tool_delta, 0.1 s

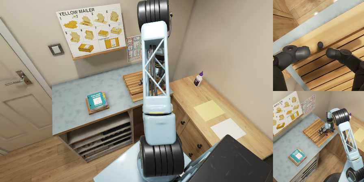R 157 817 768, -5 98 -20, -98 -1 19, 30, tips 0 -28 158, 30 124 157, 0 25 160, -30 125 157. Camera 906, 0 76 65, 100 0 0

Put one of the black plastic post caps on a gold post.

R485470504501495481499t500501500i500501500m500501500r500500500
